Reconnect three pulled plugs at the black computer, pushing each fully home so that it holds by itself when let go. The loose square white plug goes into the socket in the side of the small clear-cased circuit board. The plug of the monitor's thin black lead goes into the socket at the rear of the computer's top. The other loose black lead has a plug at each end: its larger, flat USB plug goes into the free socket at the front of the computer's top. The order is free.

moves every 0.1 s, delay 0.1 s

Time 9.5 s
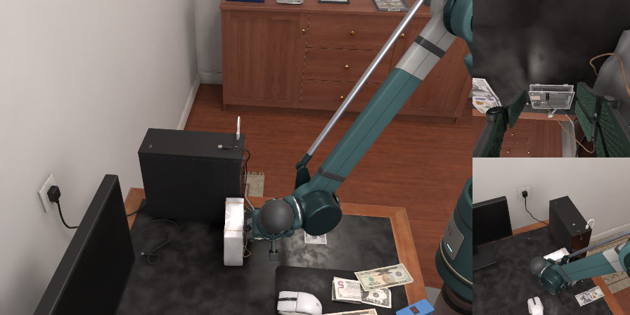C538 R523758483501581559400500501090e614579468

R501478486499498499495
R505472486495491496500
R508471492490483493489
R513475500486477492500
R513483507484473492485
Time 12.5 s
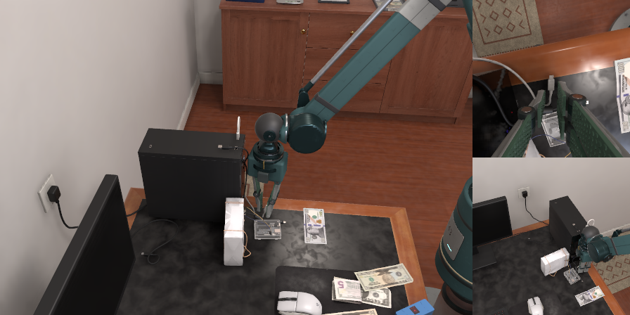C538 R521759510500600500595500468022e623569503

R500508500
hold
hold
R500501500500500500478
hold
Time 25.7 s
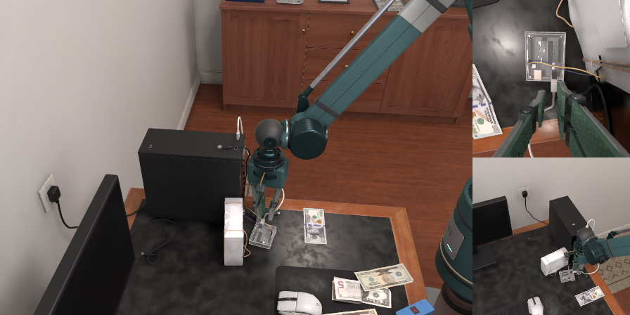C538 R522754502501600500405501533020e629566499

R510454487500498502500
R508453483500494503500
R501458474502484508500
R492465466504474514500
R485473461506467517500
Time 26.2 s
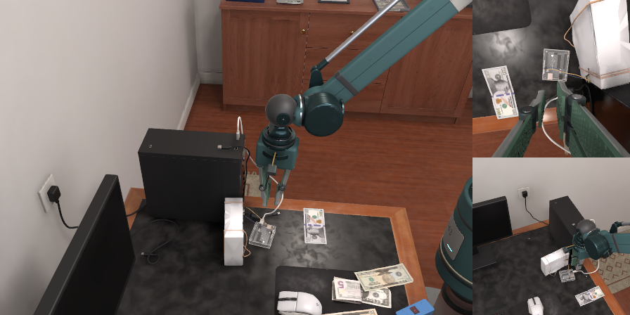C538 R524729492492600502402492515020e653555495

R479479461508463518500
R472483463511461517500
R466485467514459515500
R457491474516458511500
R451495482517459508500
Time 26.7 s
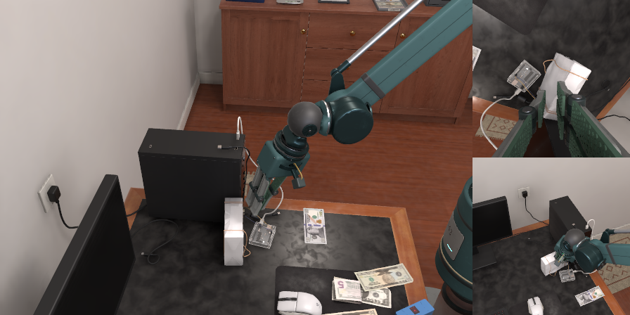C538 R509719473462592506423472442020e657553489

R446500488517461505500
R446501492518462503500
R444503494519462502500
R445503494519463501500
R447509494519462499500
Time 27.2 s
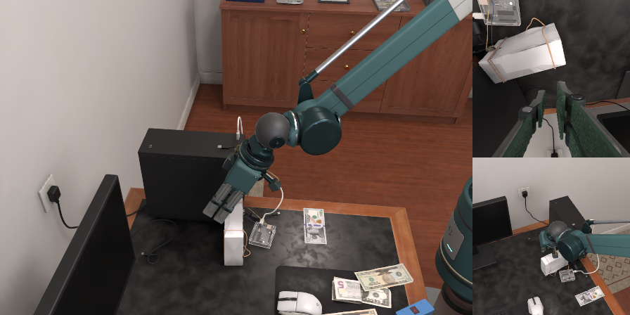C538 R480719467455589506487500401020e637562485

R450514494519460497500
R456521495517460493500
R462526495516461490500
R468531495513463488500
R474534496510464486500
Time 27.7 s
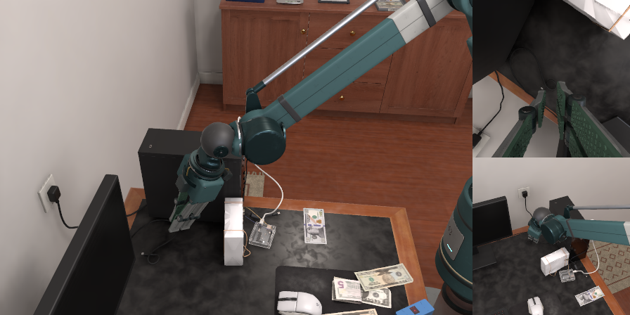C538 R455730464466594504560525424020e611579482

R479535498507466485500
R482535498504468485500
R484533498502470485500
R486529498501473487500
R490522498500479490500
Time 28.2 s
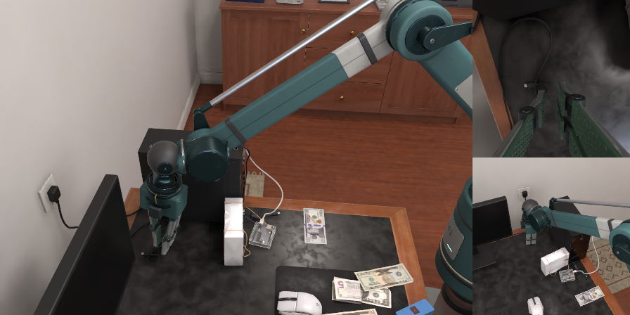C538 R444749463493600501597506479020e587603482

R494511499500490495500
R499503500500498499500
hold
hold
R498510500500502501500
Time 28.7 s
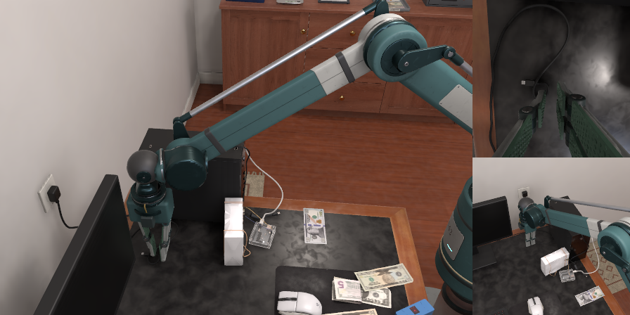C538 R442753463501600500600499493020e584608481

R496518501500503500500
R497517501500502500500
R499509501
R500506500
R500506500
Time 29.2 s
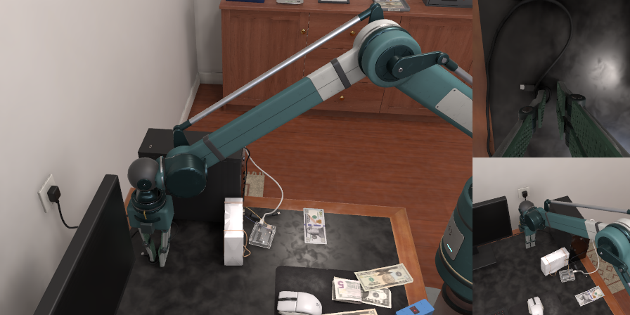C538 R441760463500600500599500490020e581611481

R500504500
hold
R500501500500500500480
hold
hold
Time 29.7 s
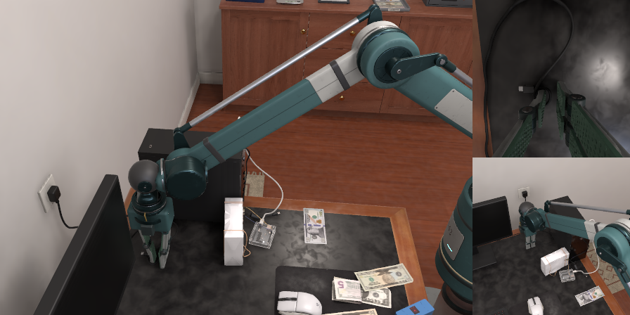C538 R441761463500600500599500490020e581612481

hold
hold
hold
hold
hold
R500492500
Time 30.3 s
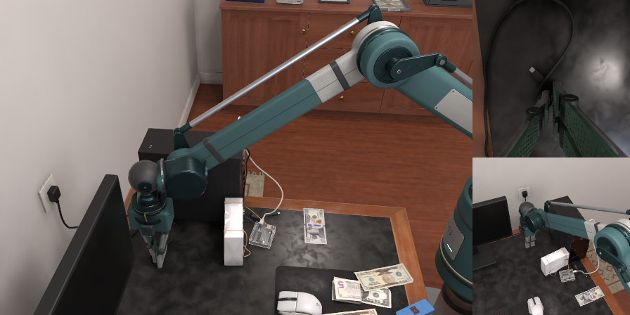C538 R441761463500600500599500490004e581612481

R499483501
R499476501
R498473501
R498472501
R495473502500499500500
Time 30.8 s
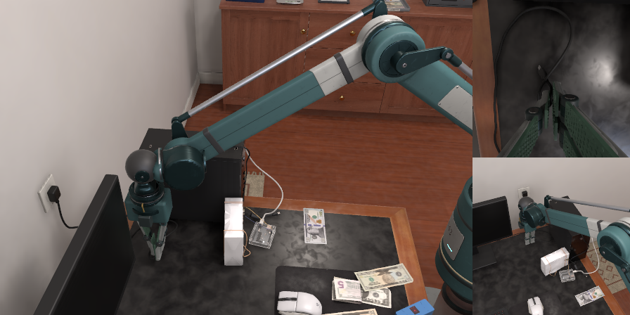C538 R441750463500600500599500490004e584607482

R489479506500495500500
R482487510500490500500
R477499512500488501500
R477507512500488501500
R480510511500489501500
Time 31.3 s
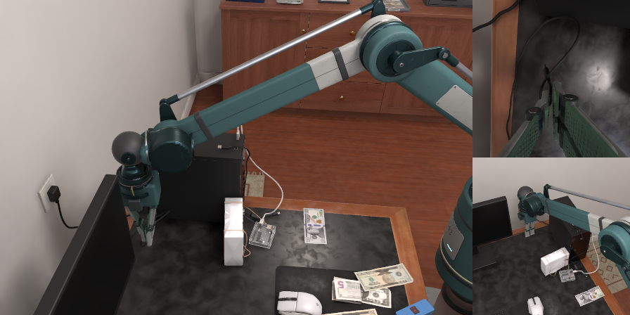C538 R434742467501600500600499503004e581610484

R485507508500491502500
R491504504500495502500
hold
hold
hold
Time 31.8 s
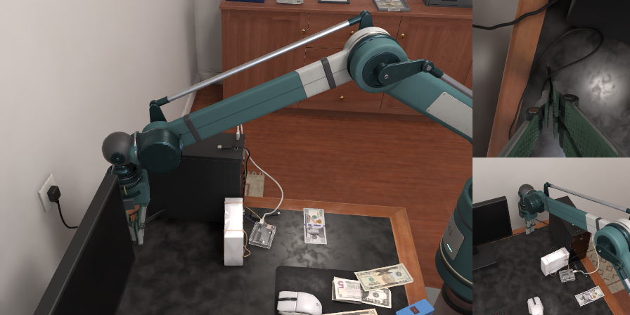C538 R427745471500600500599500516004e577617485

hold
R504498500500510500500
R508495499500521500500
R511493499500530500500
R513493499500536499500
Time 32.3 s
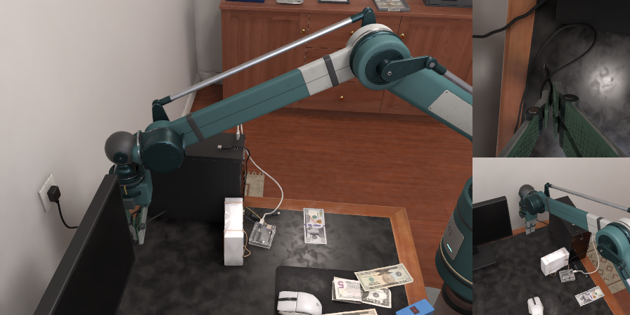C538 R429744470499600500600501494004e580613485

R514493498500538499500
R514493497500538499500
R513494498500538499500
R512496498500538499500
R513496497500538499500
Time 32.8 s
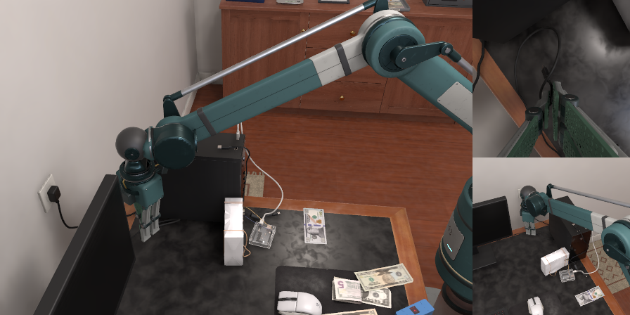C538 R436740469500600500569500427004e585605485

R513497497500538499500
R512498497500538499500
R512498497500538499500
R512499497500538500500
R512499497500538500500
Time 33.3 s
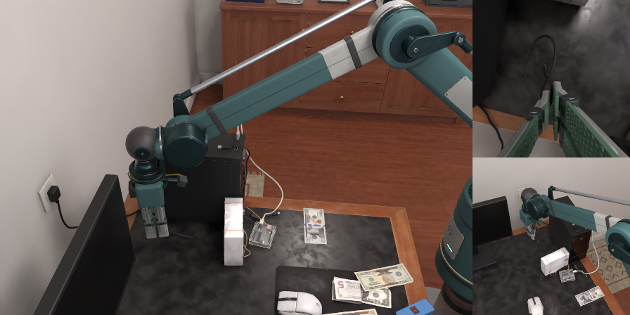C538 R444739468500600500501500400004e590600484

R510499497500532499500
R507499498500524499500
R503500499500513499500
R501499500
hold
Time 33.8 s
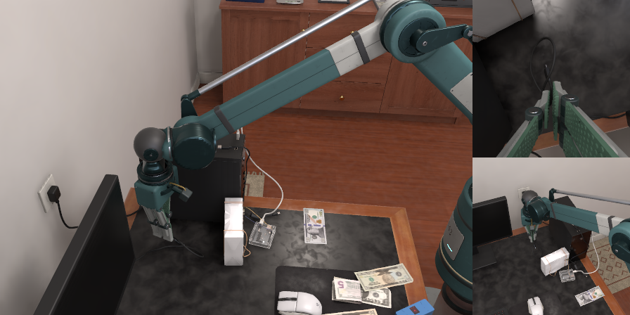C538 R448739466500600501456501410004e591598484

hold
hold
hold
R500500499500509505500
R501501499500519511500
R502500498499525516500
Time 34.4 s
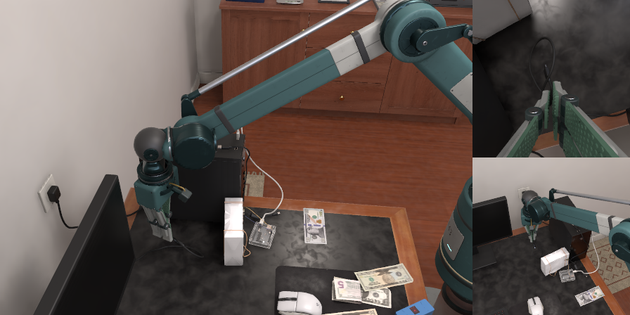C538 R447739466496600501448498415004e595594484

R502500497497530518500
R502499497494532519500
R502499497493531520500
R502499497491531520500
R502499497489529520500
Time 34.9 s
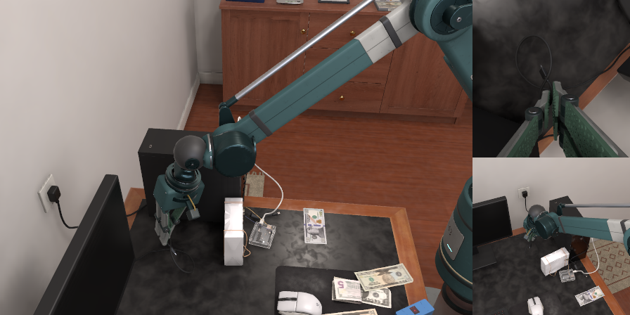C538 R448739465462593504415467459004e607582482

R502500498489524517500
R502500498491518512500
R501500499495509506500
hold
hold
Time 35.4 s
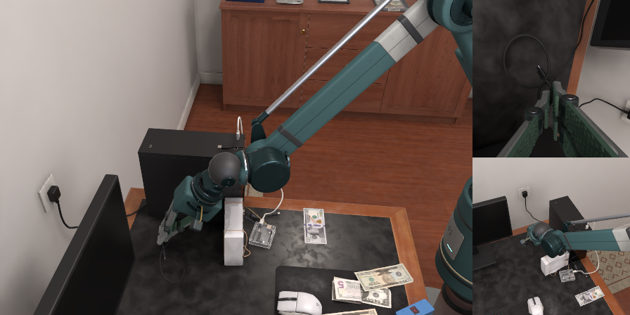C538 R449739464443582506418443495004e611579481

hold
R500491501499500498500
R501482503499501496500
R503474505499500495500
R502469505500500494500
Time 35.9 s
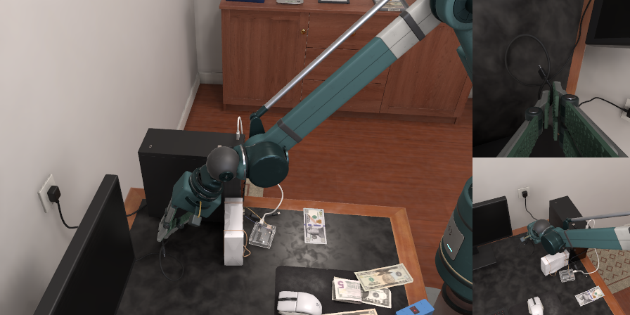C538 R449733465447585506415447496004e615576482

R503466505499500494500
R502469505499500494500
R502473505500500495500
R501480504500500496500
R500489502
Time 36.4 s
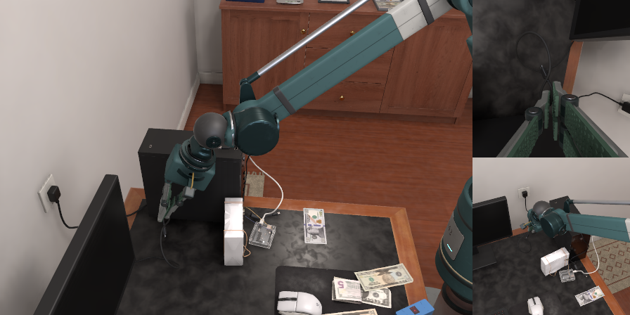C538 R451717467457590505410457496004e620572484

R500497501
hold
hold
hold
hold
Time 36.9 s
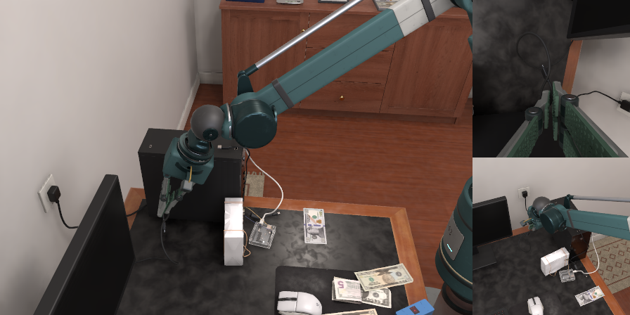C538 R451715468458591505409458496004e621572485

R499504502505499501500
R498508504511498502500
R497511505517498502500
R497513507520499501500
R497515507522500501500
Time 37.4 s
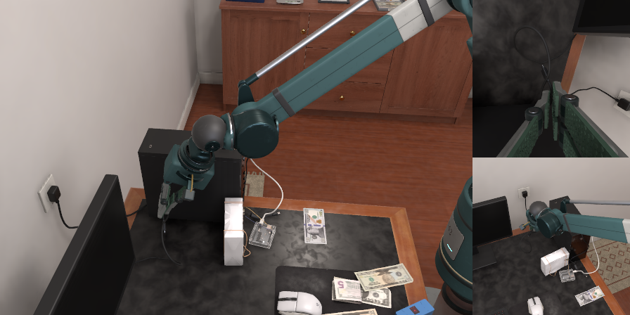C538 R450719470456588519410458485004e617575480

R497515507522500500500
R497515506522500499500
R496515507522501498500
R496515506522502498500
R496515506521503497500
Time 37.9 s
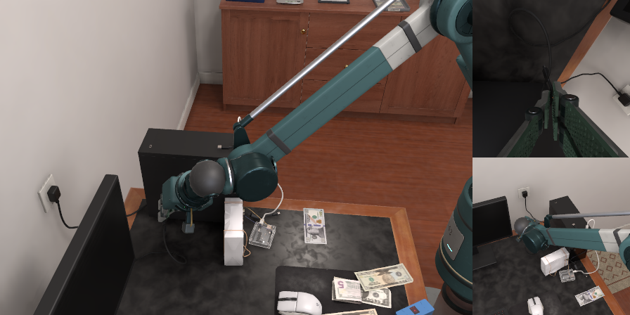C538 R448727474456574551410468470004e606586469

R497515507521504496500
R497515507520504496500
R497512505517504497500
R498509504513504497500
R499506502508503498500
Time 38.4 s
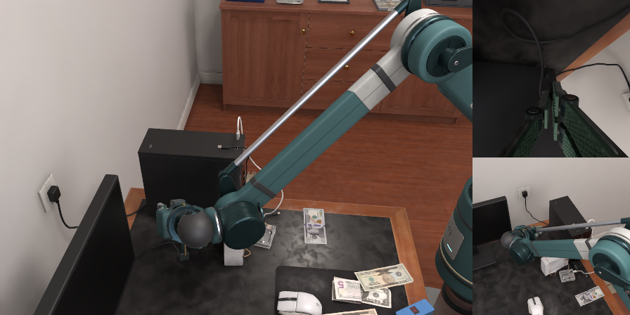C538 R447734478464554576407485466004e593602460

R500502500503501499500
R500500499
hold
hold
hold
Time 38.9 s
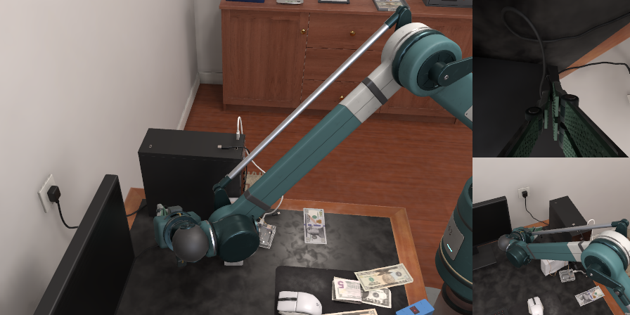C538 R446735478466551579406488467004e592604459

R498501502493503506500
R495502504485506512500
R493503506479509516500
R492504507474511519500
R491505508471514519500
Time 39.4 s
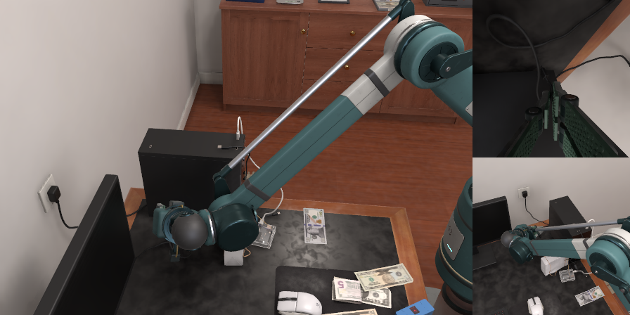C538 R444737480463562570408463484004e594598465

R492504507470516517500
R490506508470518515500
R488507508470520513500
R484512508472521511500
R482515508475522508500
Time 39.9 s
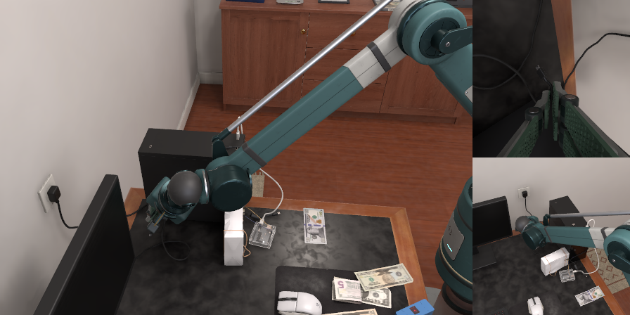C538 R439740484462580547425444536004e596594475

R481519508481519504500
R480519507487515502500
R480519506490514501500
R481519506491514501500
R481519505491514500500
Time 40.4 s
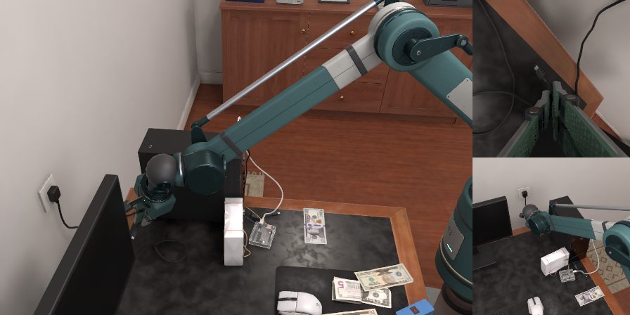C538 R427751488471591531452458577004e585606483

R482519506492513500500
R484516506494511500500
R488512503495509501500
R494506501497505501500
hold
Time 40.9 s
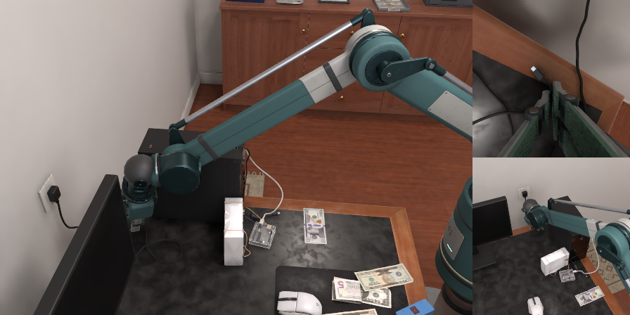C538 R419759491478594525471469590004e577617485

hold
hold
hold
R499500500500500500512
hold
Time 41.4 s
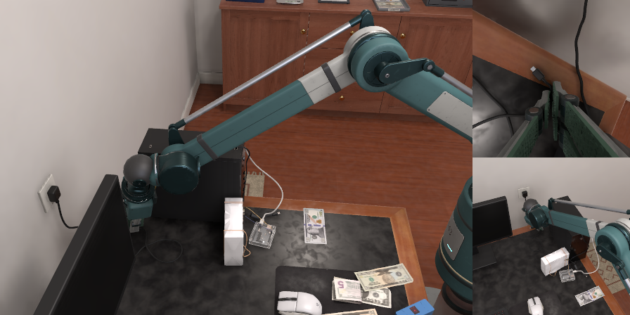C538 R419759491477594525471469590004e577617485

hold
hold
hold
hold
hold
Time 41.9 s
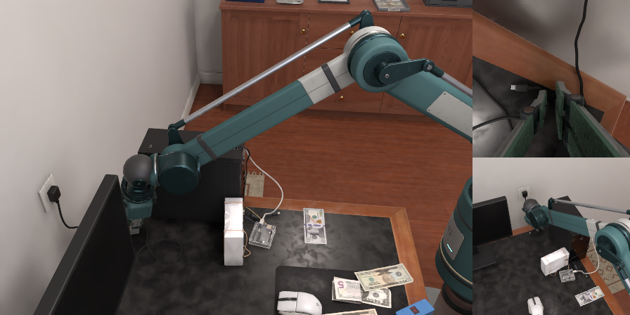C538 R419759491477594525471469590016e577617485

hold
hold
R502494499
R503487497501498499500
R503484494503485495500
R501486493506470491500
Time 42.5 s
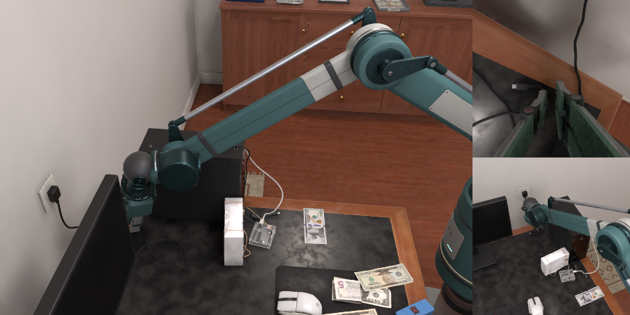C538 R420755490478594525466468589016e578615485

R499489494507462489500
R498494494507458489500
R497497496507457489500
R497497495507457489500
R497497495507456489500
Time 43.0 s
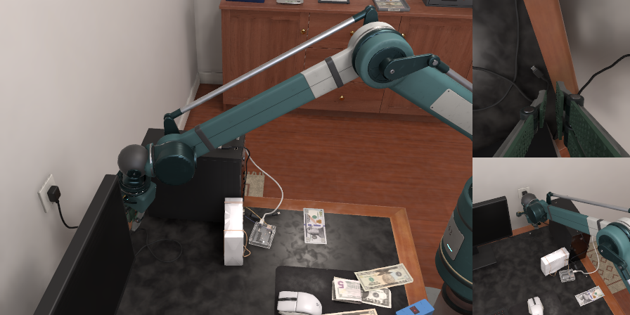C538 R419751486480596521406475525016e579614485

R498495495507456489500
R498496496507456490500
R497497496506456490500
R497497496506456490500
R497497496506456491500
